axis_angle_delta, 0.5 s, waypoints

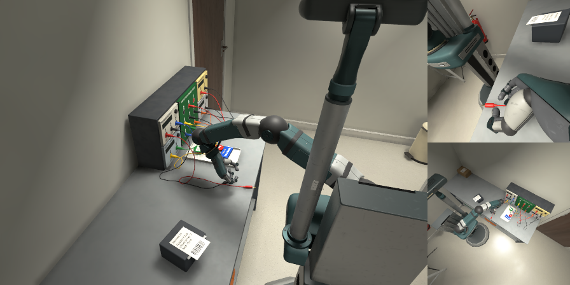R 247 416 68, 36 -77 -53, -89 -11 -44, 11, tips 17 28 107, 18 66 108, 6 44 75. Base. Camera -614 291 857, 78 22 -58, 27 -96 0

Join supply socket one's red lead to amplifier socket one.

position: -0.7 -2.8 -3.0; rotation: -0.02 0.80 0.59 33.5; thumb: 0.0 0.0 0.0; index: 0.0 0.0 0.0; middle: 0.0 0.0 0.0
base: 0.0 0.0 0.0
